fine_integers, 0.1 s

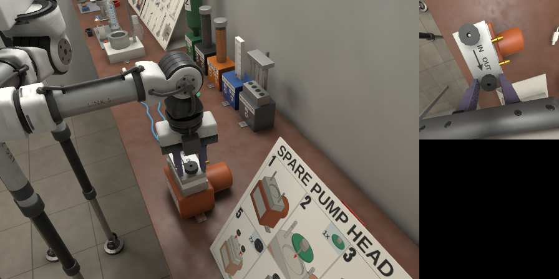R 571 -267 148, 0 1 -100, 98 21 0, 39. Base. Camera 601 -773 662, 2 75 -66, 100 -7 -5
57056,-26715,14759,-19663,-24409,-65,3857,0,0,0

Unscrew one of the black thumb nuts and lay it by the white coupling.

57061,-26715,14759,-25208,-18583,29,3857,-14,-10,0
